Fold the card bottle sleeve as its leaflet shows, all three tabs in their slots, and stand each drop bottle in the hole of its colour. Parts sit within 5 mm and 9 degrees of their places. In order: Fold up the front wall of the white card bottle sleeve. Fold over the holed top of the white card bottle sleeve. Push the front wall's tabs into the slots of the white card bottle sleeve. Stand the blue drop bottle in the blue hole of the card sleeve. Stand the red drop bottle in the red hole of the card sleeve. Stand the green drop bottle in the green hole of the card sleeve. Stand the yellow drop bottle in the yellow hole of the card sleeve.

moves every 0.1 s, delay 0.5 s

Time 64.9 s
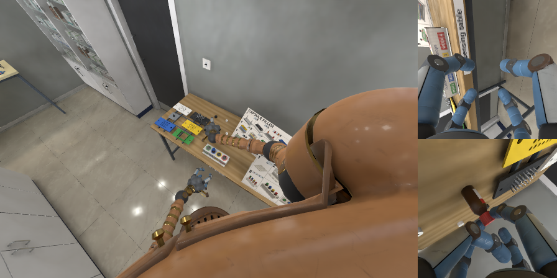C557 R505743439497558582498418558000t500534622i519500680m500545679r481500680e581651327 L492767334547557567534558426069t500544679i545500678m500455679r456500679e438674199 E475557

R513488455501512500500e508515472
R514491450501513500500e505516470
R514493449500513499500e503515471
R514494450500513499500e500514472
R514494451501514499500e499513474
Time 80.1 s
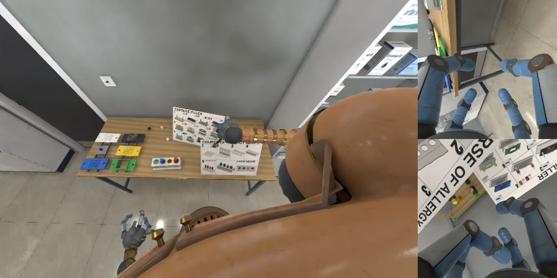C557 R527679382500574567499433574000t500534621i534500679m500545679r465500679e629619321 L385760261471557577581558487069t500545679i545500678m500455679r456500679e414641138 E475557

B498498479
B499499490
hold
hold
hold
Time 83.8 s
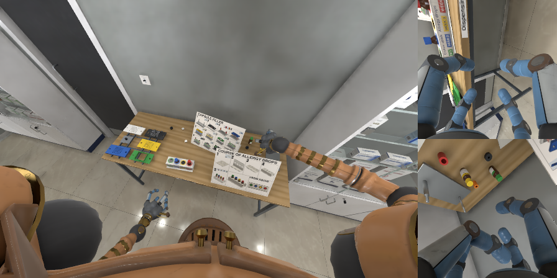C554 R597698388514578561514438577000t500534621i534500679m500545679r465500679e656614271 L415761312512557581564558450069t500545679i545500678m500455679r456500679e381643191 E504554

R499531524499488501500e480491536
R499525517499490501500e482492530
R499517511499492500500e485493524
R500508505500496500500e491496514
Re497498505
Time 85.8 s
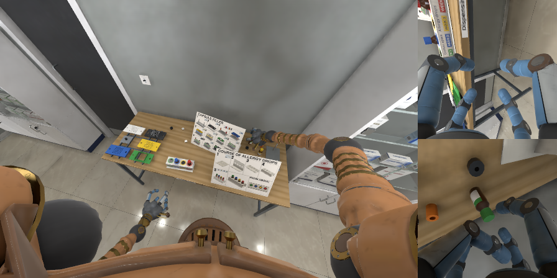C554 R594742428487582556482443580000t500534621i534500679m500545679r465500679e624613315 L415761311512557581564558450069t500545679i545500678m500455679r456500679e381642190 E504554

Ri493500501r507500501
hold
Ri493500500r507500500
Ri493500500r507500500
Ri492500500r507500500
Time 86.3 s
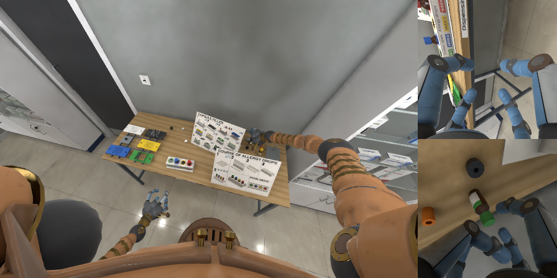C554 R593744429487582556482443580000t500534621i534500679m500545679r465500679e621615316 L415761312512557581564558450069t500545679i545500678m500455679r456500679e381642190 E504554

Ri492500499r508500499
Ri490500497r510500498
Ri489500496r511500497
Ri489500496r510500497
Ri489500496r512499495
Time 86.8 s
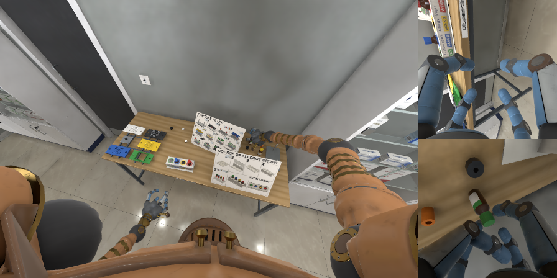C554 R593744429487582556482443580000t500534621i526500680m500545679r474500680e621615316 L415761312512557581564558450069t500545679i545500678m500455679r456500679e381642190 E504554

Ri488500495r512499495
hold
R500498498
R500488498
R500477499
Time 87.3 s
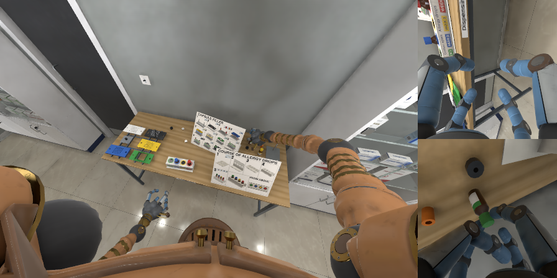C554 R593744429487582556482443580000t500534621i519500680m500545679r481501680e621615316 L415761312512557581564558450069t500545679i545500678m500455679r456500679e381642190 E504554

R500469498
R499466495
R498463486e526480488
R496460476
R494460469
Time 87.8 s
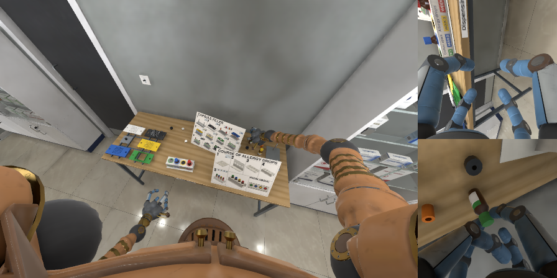C554 R593741429487582556482443580000t500534621i519500680m500545679r481500680e623615315 L415761311512557581564558450069t500545679i545500678m500455679r456500679e381642190 E504554

R489461467
R482464466e523486478
R477466467e517487484
R471469470499498500500
R466473471
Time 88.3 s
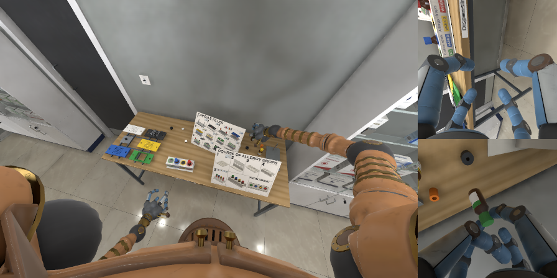C554 R592721422488582556482442580000t500534621i519500680m500545679r481500680e638605307 L415761311512557581564558450069t500545679i545500678m500455679r456500679e381642190 E504554

R461476473500497500500
R457480475500497500500e498502502
R455484478499497501500e493503509
R452487480499496501500e490506512
R451491482500496500500e485509516
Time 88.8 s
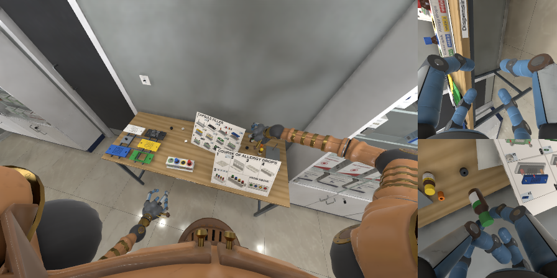C554 R581702405487582556481442580000t500534621i519500680m500545679r481500680e650599295 L415761312512557581564558450069t500545679i545500678m500455679r456500679e380643191 E504554

R450493485500496500500e482510519
R450496486500496500500e479512520
R450498487500496500500e476514521
R450500488500496500500e474514522
R449502490500496500500e471514523
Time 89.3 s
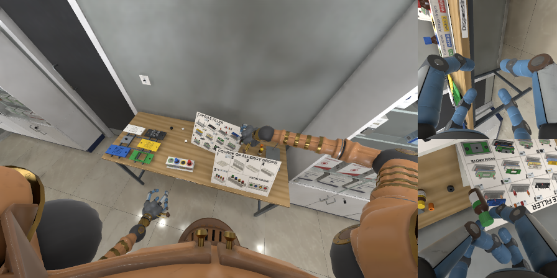C554 R557693393483582555477443579000t500534621i519500680m500545679r481500680e649601296 L415761312512557581564558450069t500545679i545500678m500455679r456500679e381643191 E504554

R449503491500495500500e468514523
R449505491501495500500e467513522
R450507492501496501500e465513521
R450507493500496501500
R450508494500495500500
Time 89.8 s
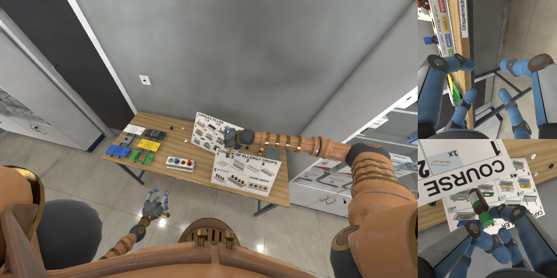C554 R529692386479582553470443577000t500534621i519500680m500545679r481499680e637608306 L415761312512557581564558450069t500545679i545500678m500455679r456500679e381643191 E504554

R451509495501495500500e461512517
R451511494501495501500e460510516
R451511495500495501500e459510514
R452512495500495500500e458510512
R452513496501495500500e457509510
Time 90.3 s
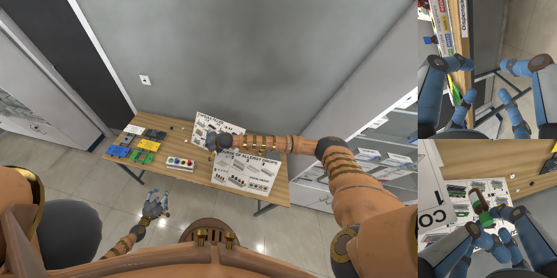C554 R500696382475582551464443574000t500534621i519500680m500545679r481499680e618615318 L415761312512557581564558450069t500545679i545500678m500455679r456500679e381643190 E504554

R452513497501495501500e457508508
R453514497500495501500e456506507
R453514497500495501500e455505506
R453515497501495501500e454505504
R453516498501495501500e453505501
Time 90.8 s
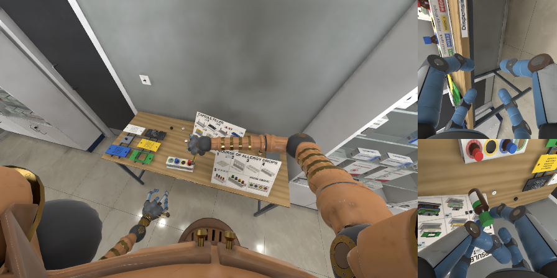C554 R472703379471582549457443570000t500534621i519500680m500545679r481499680e595621327 L415761312512557581564558450069t500545679i545500678m500455679r456500679e382643190 E504554

R454516498501495501500e453504499
R456517498500495501500e454503497
R462518498500496501500e457503495
R475520499501497501500
R489521499
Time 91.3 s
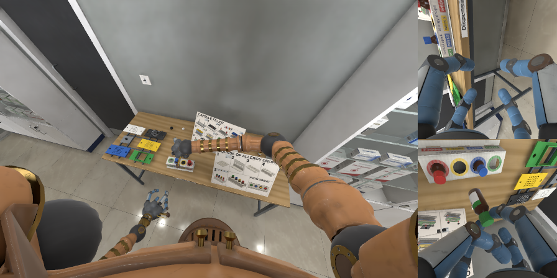C554 R445712378466582546451443566000t500534621i519500680m500545679r481499680e570625330 L416761312512557581564558450069t500545679i545500678m500455679r456500679e382643190 E504554

R498520500
R502517501
R502510499
hold
hold
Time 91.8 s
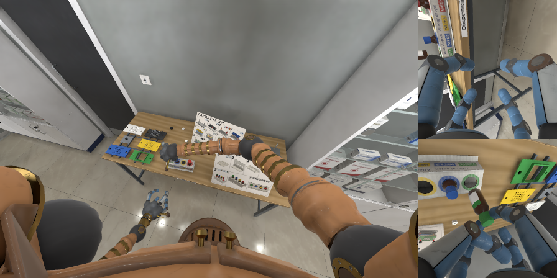C554 R425724377463582543446443562000t500534621i519500680m500545679r481499680e547627328 L416761312512557581564558450069t500545679i545500678m500455679r456500679e383643190 E504554

hold
hold
R503498500
hold
hold
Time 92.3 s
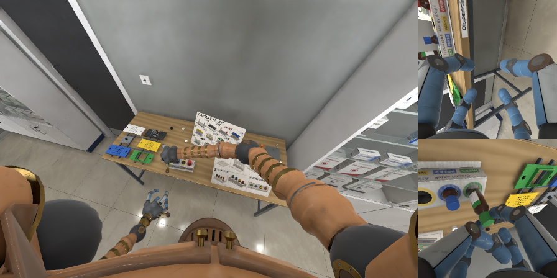C554 R424730377462582544447442562000t500534621i519500680m500545679r481499680e544631325 L416761312512557581564558450069t500545679i545500678m500455679r456500679e382643190 E504554

hold
R500501498
R499504498
R499506498
R501507499e493500499
R501510498
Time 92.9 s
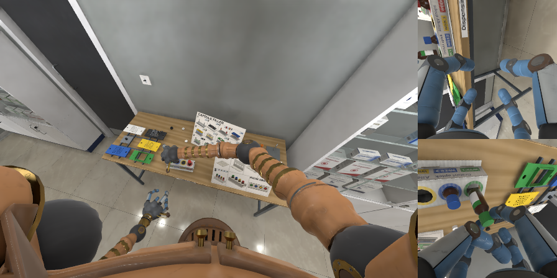C554 R425730378462582544447442562000t500534621i519500680m500545679r481499680e544631325 L416761312512557581564558450069t500545679i545500678m500455679r456500679e382643190 E504554

R501512499
R501513498
R502513499
R502512499
R501510499
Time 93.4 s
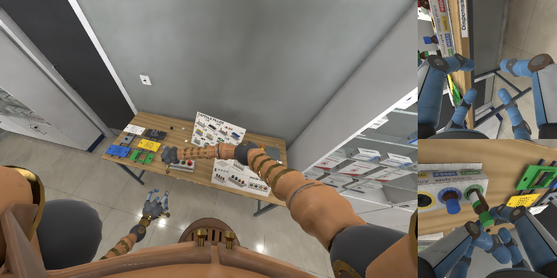C554 R424733377462582544447442562000t500534621i519500680m500545679r481499680e543631324 L416761312512557581564558450069t500545679i545500678m500455679r456500679e382643190 E504554

R501508498
R501504498
R501501499
hold
hold
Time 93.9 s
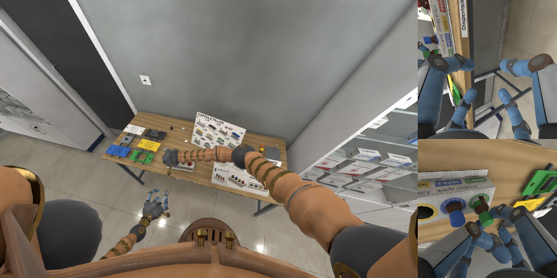C554 R424741378462582543447442562000t500534621i519500680m500545679r481499680e540634321 L416761312512557581564558450069t500545679i545500678m500455679r456500679e382643190 E504554

hold
Ri507500500r493500500
hold
Ri507500500r493500500
Ri507500500r493500500
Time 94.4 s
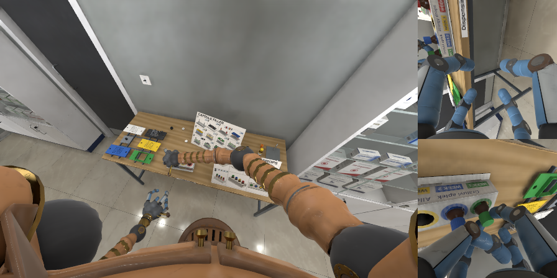C554 R424744377462582544447442562000t500534621i519500680m500545679r481499680e538635319 L416761312512557581564558450069t500545679i545500678m500455679r456500679e382643190 E504554

Ri508500500r493500500
Ri508500499r493500499
Rr494500499
hold
Ri502500500
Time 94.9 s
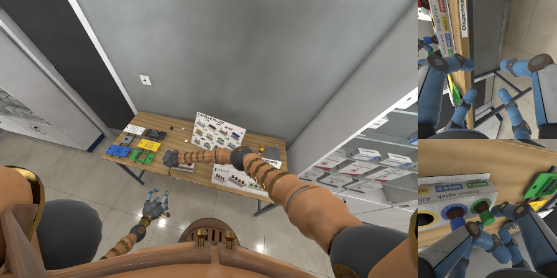C554 R424743377462582544447442562000t500534621i524500680m500545679r475499680e538635320 L416761312512557581564558450069t500545679i545500678m500455679r456500679e382643190 E504554

hold
hold
hold
R501487499e503493507
R504475500
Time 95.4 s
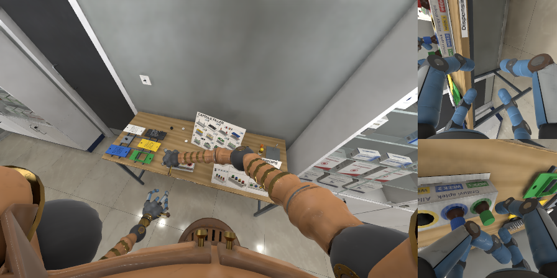C554 R424743377462582544447442562000t500534621i534500679m500545679r466499679e538635320 L416761312512557581564558450069t500545679i545500678m500455679r456500679e382643190 E504554

R515468502500499500500
R528467504499498499500
R538468507499498499500e544484517
R543471508499498500500e547483515
R545473508499497500500e548483512
R546474507499497499500e547481509
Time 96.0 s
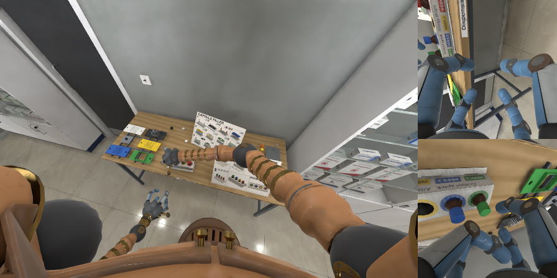C554 R426736378462582544447442562000t500534621i534500679m500545679r466499679e542633322 L416761312512557581564558450069t500545679i545500678m500455679r456500679e383643190 E504554

R547475507499498499500e545480507
R547476507499498499500e545479505
R548478507499498499500e544477503
R549479508499498499500e543476501
R550480508499498499500e542475499
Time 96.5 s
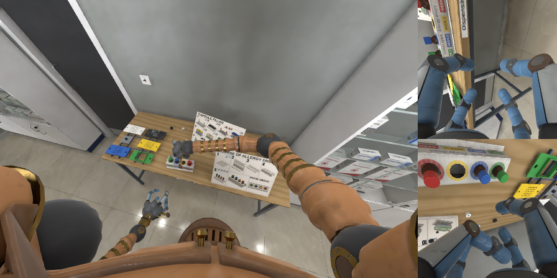C554 R447720382461582542444443560000t500534621i534500679m500545679r466499679e566625330 L416761312512557581564558450069t500545679i545500678m500455679r456500679e382643190 E504554

R550481507499498500500e541474497
R550483507499498500500
R551484507499498499500
R552486507499498499500e536471493
R552487507e534470492
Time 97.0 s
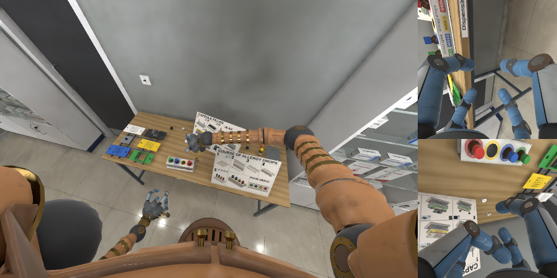C554 R473708387460583540441444558000t500534621i534500679m500545679r466499679e592615332 L415761312512557581564558450069t500545679i545500678m500455679r456500679e381642190 E504554

R552489506499499499500
R552491506
R552493506499499500500
R552495505499499500500e524470490
R552496505
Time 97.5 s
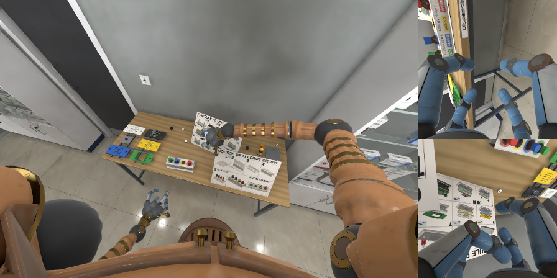C554 R500699391460583538439445556000t500534621i534500679m500545679r466499679e615601328 L415761312512557581564558450069t500545679i545500678m500455679r456500679e381643191 E504554

R552498505499500499500
R552501504
R552502504e513477491
R552505503499501499500e512481491
R552507502e517500482
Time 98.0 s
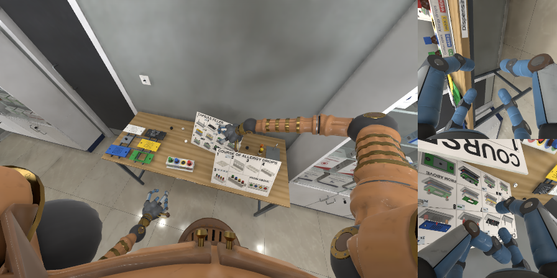C554 R528695395460584536437446556000t500534621i534500679m500545679r466499679e632586321 L415761312512557581564558450069t500545679i545500678m500455679r456500679e381642191 E504554

R551510500499501500500t500500501e519511477
R550512500499502500500e516510479
R549515499500503499500e514513480
R548517497500503499500e513518479
R547520496500503499500e511521479
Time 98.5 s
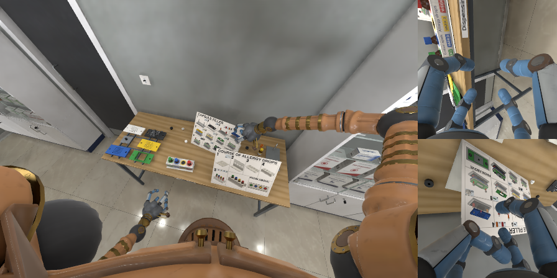C554 R558697398461585536437448557000t500534621i534500679m500545679r466499679e642574314 L415761312512557581564558450069t500545679i545500678m500455679r456500679e381642191 E504554

R545523495500504499500e509524479
R544525493499504499500e507525479
R542526491499505499500e505525481
R538528489500506499500e504523481
R533527489500505499500e502520484
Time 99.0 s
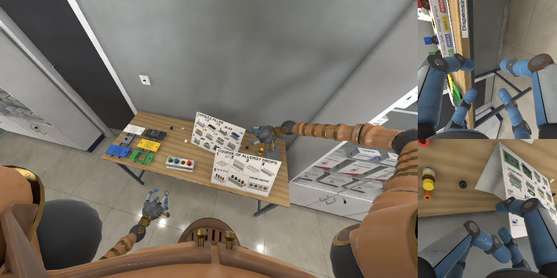C554 R585706398463586536439448560000t500534622i534500679m500545679r466499679e651581301 L415761312512557581564558450069t500545679i545500678m500455679r456500679e381643190 E504554

R525522490500504499500e500516490
R516516492500504499500e499512494
R508508496e499505498
Re499500501
R499499499
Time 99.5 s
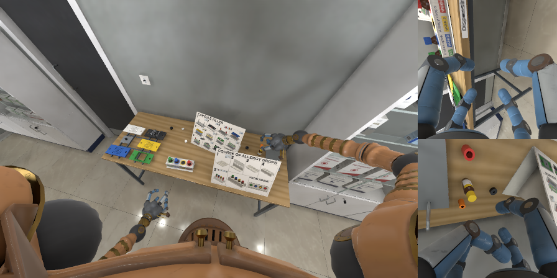C554 R609721394467586538445449566000t500534622i534500679m500545679r466499679e655595289 L415761312512557581564558450069t500545679i545500678m500455679r456500679e380643191 E504554

hold
hold
hold
hold
R498499499
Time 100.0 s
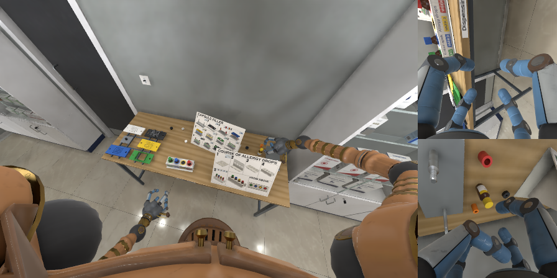C554 R615727392469587540447450568000t500534622i534500679m500545679r466499679e655601285 L415761312512557581564558450069t500545679i545500678m500455679r456500679e380643191 E504554

hold
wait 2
R496507504
R493516509
R491521511e484521512
R493521513e483520513
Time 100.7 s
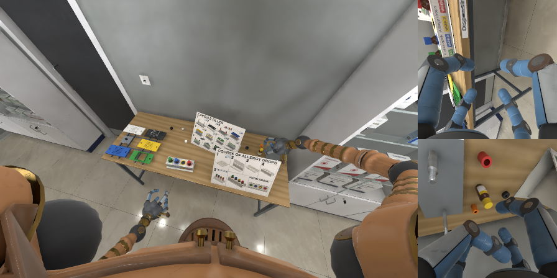C554 R615727392469587539447450568000t500534622i534500679m500545679r466499679e655601285 L415761312512557581564558450069t500545679i545500678m500455679r456500679e380643191 E504554

R493520511e483520511
R493518508e485518509
R494515507e486515508
R494513505e487513508
R496508502e492507505
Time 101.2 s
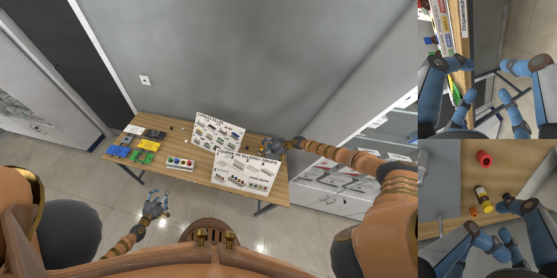C554 R612734396469587539447450569000t500534622i534500679m500545679r466499679e651607288 L415761312512557581564558450069t500545679i545500678m500455679r456500679e381643191 E504554

hold
hold
hold
Ri493500501r507501501
hold
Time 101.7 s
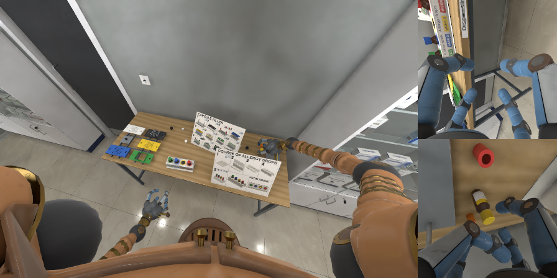C554 R609744401469587539447450568000t500534622i534500679m500545679r466499679e643617293 L415761312512557581564558450069t500545679i545500678m500455679r456500679e381643191 E504554

Ri493500500r507500500
Ri493500500r507500500
Ri492500499r508500499
Ri491500499r509500499
Ri490500497r510500497
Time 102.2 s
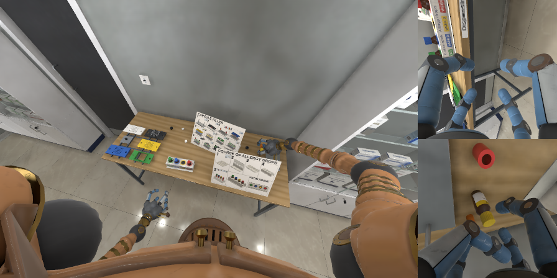C554 R609744401469587539447450568000t500534622i534500679m500545679r467500679e642617293 L415761312512557581564558450069t500545679i545500678m500455679r456500679e381643191 E504554

Ri489500496r511500496
Ri489500496r512500496
Ri489501496
Rr511500495
Ri488500495
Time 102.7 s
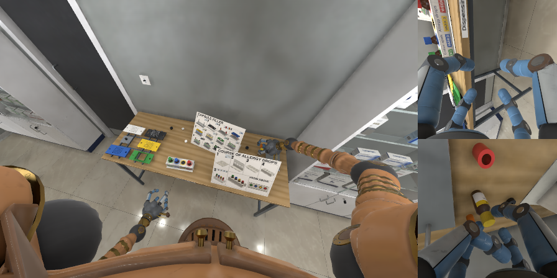C554 R609744401469587539447450568000t500534622i522500680m500545679r478500679e642617293 L415761312512557581564558450069t500545679i545500678m500455679r456500679e381643191 E504554

R500498500
R500487500
R499475500
R499468499e514473501
R496465498e514469503
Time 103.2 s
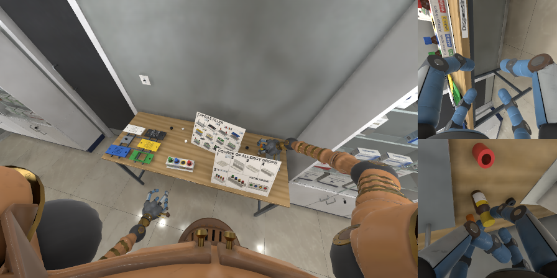C554 R609744401469587540447450568000t500534622i520500680m500545679r482500680e643617293 L415761312512557581564558450069t500545679i545500678m500455679r456500679e381643191 E504554

R485461497e512463508
R472460496e509464508
R464461495e506470507
R460463495500501501500
R457466495
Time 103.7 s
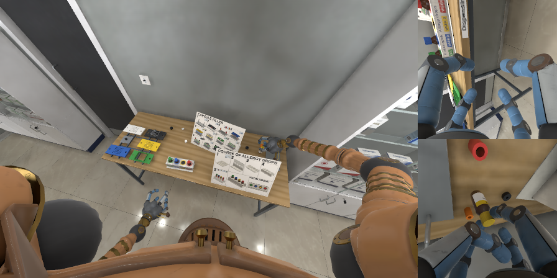C554 R609735401470587540447450568000t500534622i520500681m500545679r481500680e647609293 L415761312512557581564558450069t500545679i545500678m500455679r456500679e380642191 E504554

R455468494
R453472493
R453474493e494496510
R451477492500501500500e492501511
R450480492
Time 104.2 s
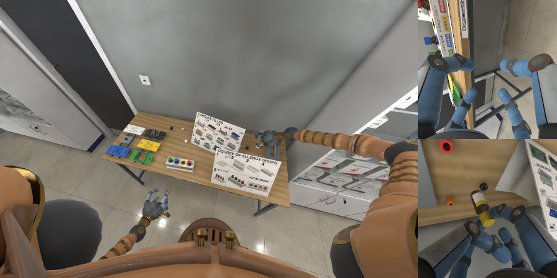C554 R594715399470586540448450569000t500534622i520500681m500545679r481500680e652589297 L415761312512557581564558450069t500545679i545500678m500455679r456500679e380643191 E504554

R448484492
R449487492e484512516
R448491492e480511520
R448493492
R447496491
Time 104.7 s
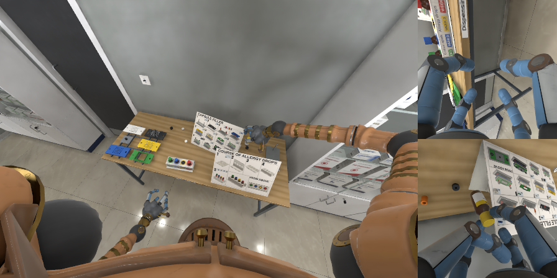C554 R569700396470586541448450569000t500534622i520500681m500545679r481500680e650585302 L415761312512557581564558450069t500545679i545500678m500455679r456500679e381643191 E504554

R447499490e472518521
R447502490500499501500
R448504490
R448506490e465520519
R449509490500499500500e462518520
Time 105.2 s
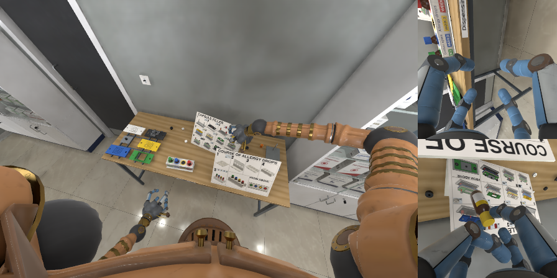C554 R540693392470587540449450570000t500534622i520500681m500545679r481500680e641592311 L415761312512557581564558450069t500545679i545500678m500455679r456500679e381643191 E504554

R450511490e461519517
R450512489501499500500e460520514
R451514489501499500500e459520512
R452517489501498500500e458519511
R452518489e457519509
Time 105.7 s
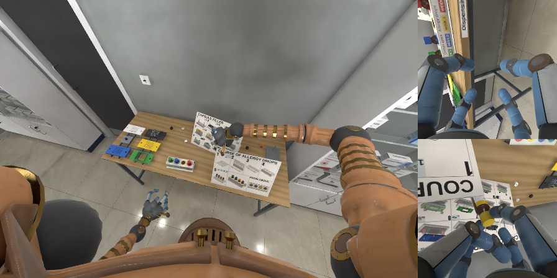C554 R510695387470587540448450569000t500534622i520500681m500545679r481500680e624603321 L415761312512557581564558450069t500545679i545500678m500455679r456500679e381643190 E504554

R453518488500499501500e457518506
R454520488500498501500e457518503
R455521488501498501500e456517501
R457522489501498501500e457516500
R462523490501498500500e460514498
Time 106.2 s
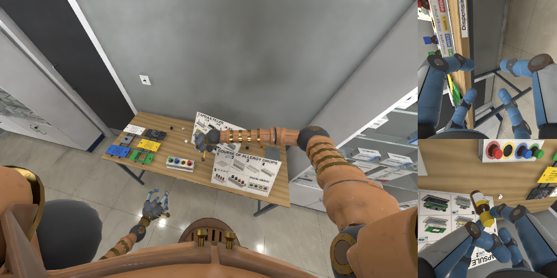C554 R483704381469587539446450568000t500534622i520500681m500545679r481500680e601613329 L415761312512557581564558450069t500545679i545500678m500455679r456500679e381643190 E504554

R476524492e471514495
R489523496501499501500e484512493
R498521498e491511493
R502518499e494509495
R502510499
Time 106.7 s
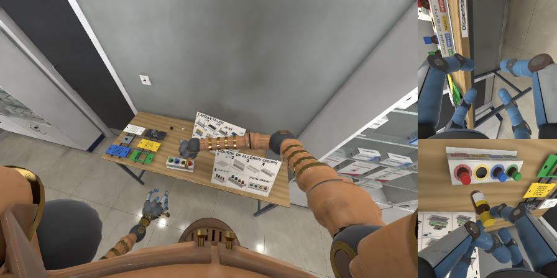C554 R456716375468587538444450567000t500534622i520500681m500545679r481500680e577622331 L416761312512557581564558450069t500545679i545500678m500455679r456500679e382643190 E504554

hold
R501499500
hold
hold
R502501498
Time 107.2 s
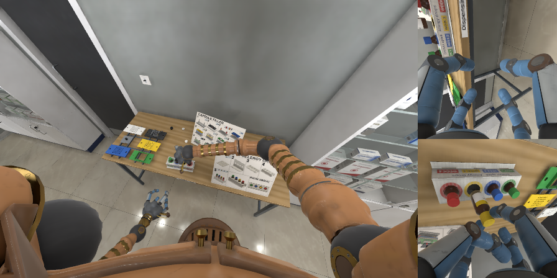C554 R449729373467587538443450565000t500534622i520500681m500545679r481500680e567629328 L416761312512557581564558450069t500545679i545500678m500455679r456500679e382643190 E504554

R502504497
R501506497
R501508498
R501510499
R501512499
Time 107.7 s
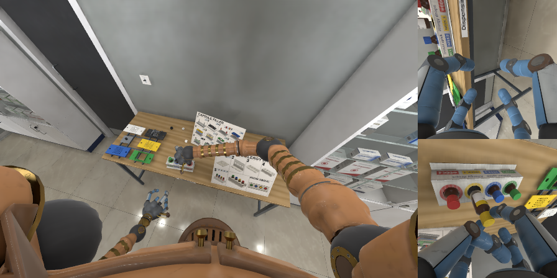C554 R449730373467586538443450565000t500534622i520500681m500545679r481500680e567629328 L416761312512557581564558450069t500545679i545500678m500455679r456500679e382643190 E504554

R501513499
R501513499
R501512499e493503498
R501511498
R501508499
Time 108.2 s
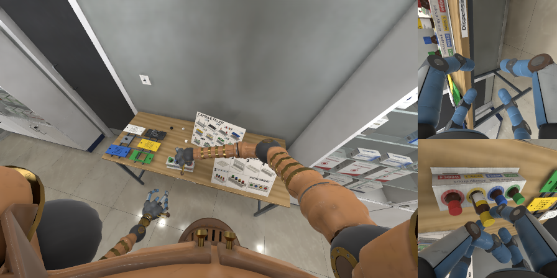C554 R449734373467587538443450565000t500534622i520500681m500545679r481500680e566631326 L416761312512557581564558450069t500545679i545500678m500455679r456500679e382643190 E504554

R501504499
hold
R501499499
hold
hold
